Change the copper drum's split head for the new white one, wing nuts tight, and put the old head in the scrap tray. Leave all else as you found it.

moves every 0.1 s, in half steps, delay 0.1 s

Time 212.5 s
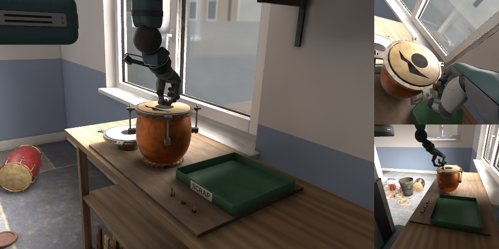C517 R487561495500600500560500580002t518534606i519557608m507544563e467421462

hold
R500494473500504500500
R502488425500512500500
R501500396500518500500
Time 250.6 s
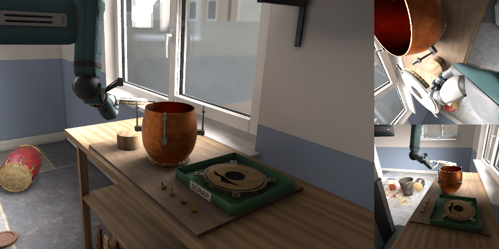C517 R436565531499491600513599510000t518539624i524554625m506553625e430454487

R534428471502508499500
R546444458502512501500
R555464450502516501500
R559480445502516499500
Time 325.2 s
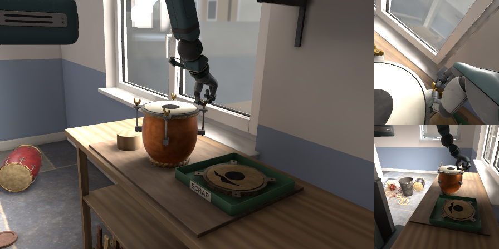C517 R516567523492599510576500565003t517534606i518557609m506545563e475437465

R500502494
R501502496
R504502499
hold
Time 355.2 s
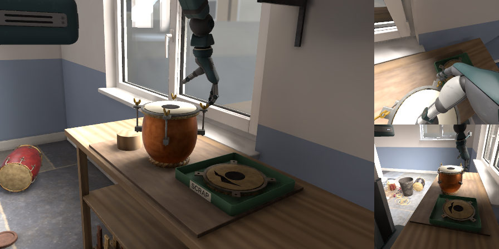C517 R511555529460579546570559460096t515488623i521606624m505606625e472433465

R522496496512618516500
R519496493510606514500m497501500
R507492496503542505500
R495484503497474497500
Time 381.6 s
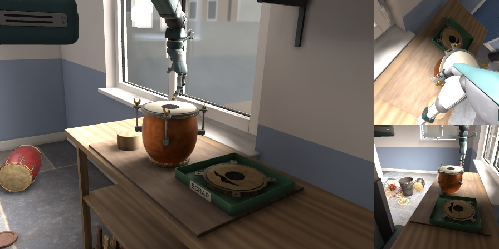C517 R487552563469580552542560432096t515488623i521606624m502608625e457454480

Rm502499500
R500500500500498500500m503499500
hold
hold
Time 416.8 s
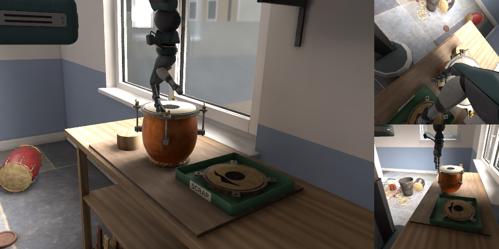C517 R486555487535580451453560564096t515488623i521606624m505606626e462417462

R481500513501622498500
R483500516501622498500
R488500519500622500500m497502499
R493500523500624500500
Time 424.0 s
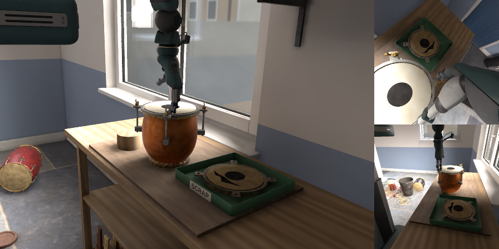C517 R485555503475580555534560428096t515488623i521606624m504608625e463416461

R514500490499614502500m498499501
R507500492499572502500
R501500496500528500500
R500502500500506500500m498499500
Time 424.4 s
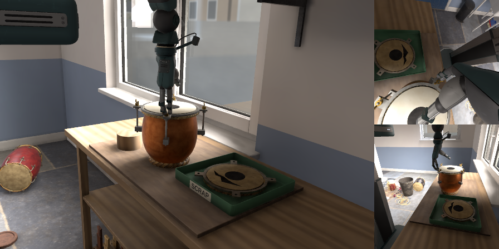C517 R490555501518580558476560424096t515488623i521606624m504607625e462416462

Rm498499500
R496500501500492500500
R486494506500450500500m498499500
R474486511500406500500
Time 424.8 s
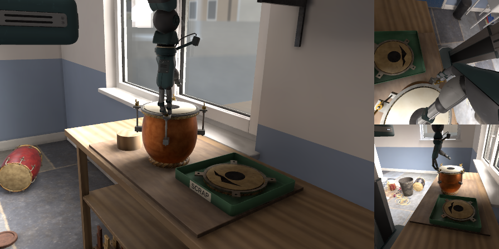C517 R489555501517580558478560423096t515488623i521606624m504607625e462416462

R466482508500382500500
R464482501500378500500m500498500
R467486492500378500500m501499500
R469490484500378500500m502500500
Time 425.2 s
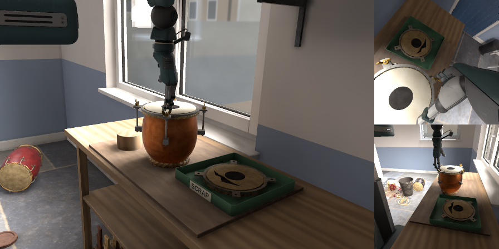C517 R482552502474580554535560428096t515488623i521606624m502606625e460413460

R474494477500378500500
R477498472500380500500
R485500468500378500500
R492500464500378500500
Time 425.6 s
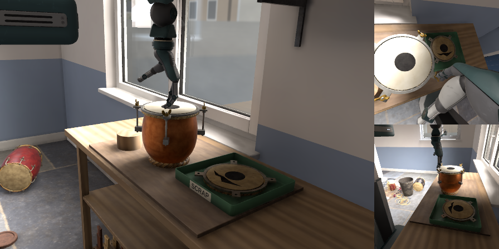C517 R474550497442580514578560482096t515488623i521606624m504606625e460412459

R501500463500378500500
R509500465500378500500
R516500467500378500500
R524500470500378500500
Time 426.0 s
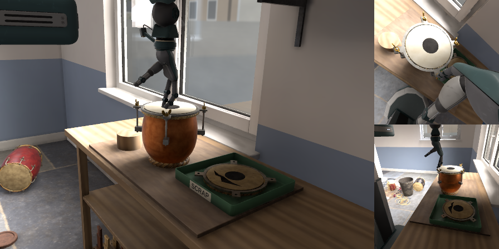C517 R475551487452580464564560549096t515488623i521606624m504606625e462412458

R530500476500378500500
R535500481498378501500
R537500488498378501500
R539500497500378500500
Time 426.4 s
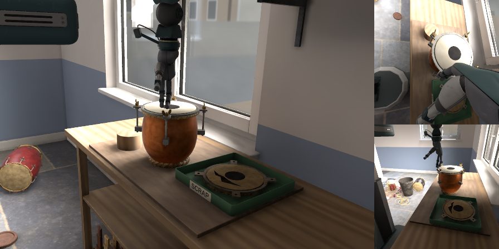C517 R482551481498580440503560580096t515488623i521606624m504606625e463412457

R537500507500378500500
R536500513500378500500
R531500520500378500500
R527500527500378500500
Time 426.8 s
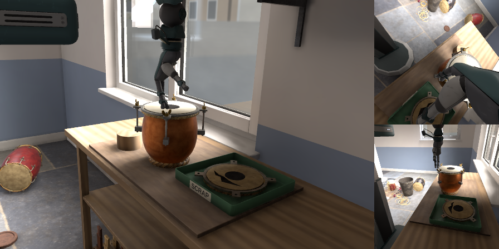C517 R492551483545580460440560552096t515488623i521606624m504606625e464413458

R520500531500378500500
R513502533500378500500
R503510537500378500500
R496520532500394500500
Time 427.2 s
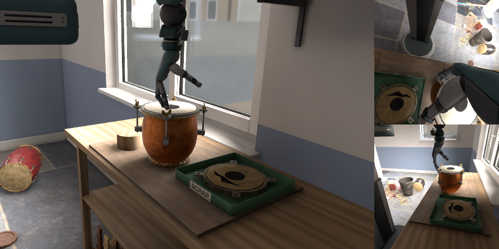C517 R497551491559580510421560486096t515488623i521606624m504606625e463414459

R489522507500476500500
R485518481500566500500
R480508471501612498500
R474502477501620498500
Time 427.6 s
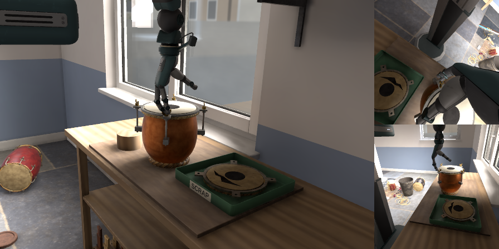C517 R495555492558580515423560479096t515488623i521606624m505605626e463417461

R471500487500622500500m499503500
R472500496500622500500
R475500499500624500500m498503499
R477500501500624500500m498503499
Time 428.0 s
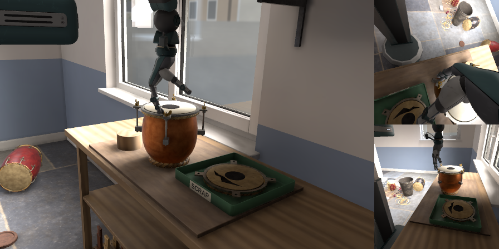C517 R489555488553580471430560538096t515488623i521606624m505605626e462417462

R476500503500622500500
R477500507500622500500
R479500512501624498500m498502499
R485500516501622498500
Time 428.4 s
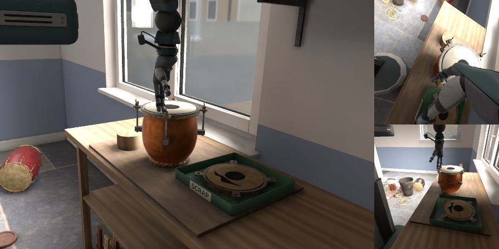C517 R482555487510580440486561578096t515488623i521606624m505606625e462418462

R488500519500622500500m497502499
R491502522500624500500
R497502524501624498500m497501500
R502500521501622498500
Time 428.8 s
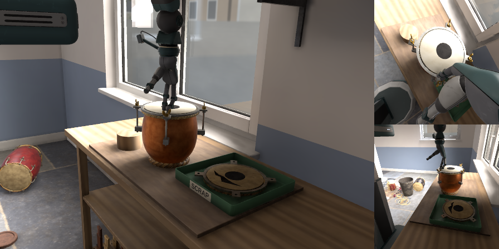C517 R477555492461579454552561560096t515488623i521606624m504607625e463418462

R507500519500622500500
R509500517500624500500
R514500517500622500500
R517500514500622500500m498500501
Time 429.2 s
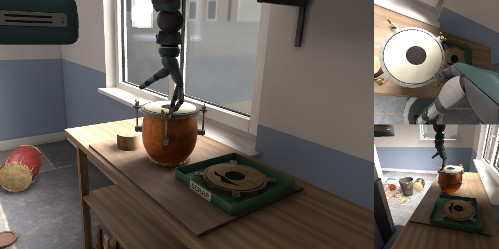C517 R478555499440580508579560489096t515488623i521606624m504608625e463417461

R519500508500622500500
R520500504500622500500m498499501
R519500500500622500500m498499500
R518502495499622502500
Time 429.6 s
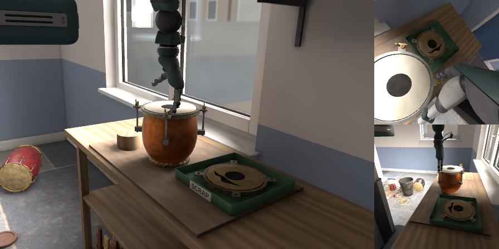C517 R484555503469580552542560432096t515488623i521606624m504607626e463416461

R517502491499624502500
R514500490499614502500
R508500494500574500500m498499500
hold
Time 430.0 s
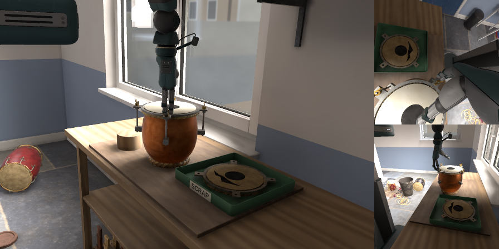C517 R489555501512580559484560422096t515488623i521606624m504607625e462417462

R498500499500506500500
hold
Rm499498500
R498498501500490500500
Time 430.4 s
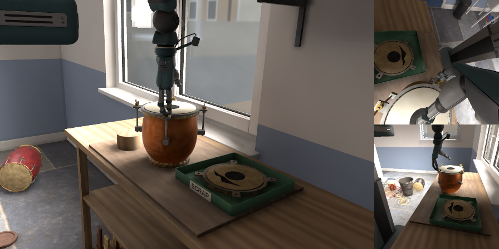C517 R490555501520580557474561425096t515488623i521606624m504607625e462417462

R496494507500450500500
R492486512500408500500m499499500
R489482515500386500500
R483482516500380500500m501501500
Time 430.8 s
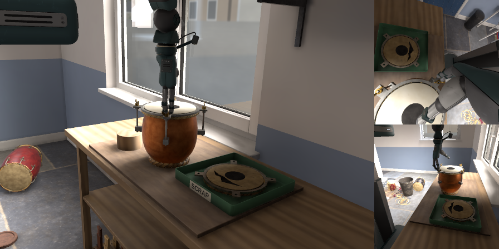C517 R488554502500580560501560420096t515488623i521606624m503605625e462416461

R476486516500378500500
R469490511500380500500
R464496501500380500500
R461498492500380500500
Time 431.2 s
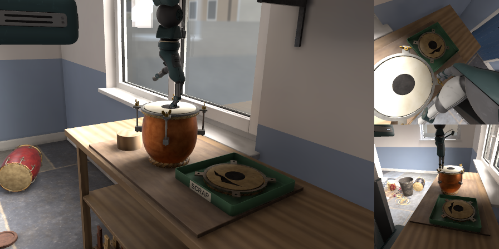C517 R482551505454580538562560449096t515488623i521606624m504606625e462415460

R462500480500380500500
R468500469500380500500
R482500463500380500500
R499500464500380500500
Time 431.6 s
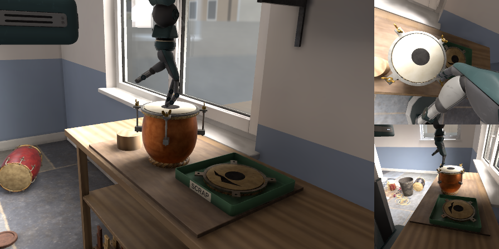C517 R473551499441580489579560514096t515488623i521606624m504606625e460414461

R513512466500380500500
R517522472500396500500
R512522493499472502500
R504516514500556500500
